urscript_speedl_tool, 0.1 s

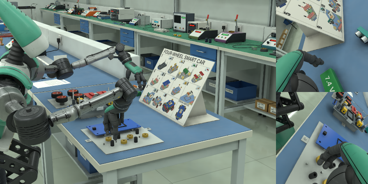R -100 534 1339, 0 100 0, -42 0 91, 37, tips 15 21 125, 24 73 125, 6 73 125, -10 40 66, -22 39 59. L -26 539 2041, 0 100 0, -82 0 58, 94, tips 15 9 124, 24 -98 127, 7 -102 125, -10 -40 66, -21 -39 60. Base. Camera 583, 0 27 96, 100 1 0

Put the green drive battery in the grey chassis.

speedl(in_tool([0.000, 0.000, 0.000, 0.00, 0.00, 0.00]), a=5) # right
rq_move(157) # right
set_thumb([0.000, 0.000, 0.000]) # right
set_index([0.000, 0.000, 0.000]) # right
set_middle([0.000, 0.000, 0.000]) # right
set_ring([0.000, 0.000, 0.000]) # right
set_little([0.000, 0.000, 0.000]) # right
speedl(in_tool([0.000, 0.000, 0.061, 0.00, 0.00, 0.00]), a=5) # left
rq_move(21) # left
set_thumb([0.000, -0.020, 0.000]) # left
set_index([-0.004, 0.033, 0.005]) # left
set_middle([0.000, 0.030, 0.000]) # left
set_ring([0.000, 0.000, 0.000]) # left
set_little([0.000, 0.000, 0.000]) # left
set_base([0.000, 0.000, 0.00])
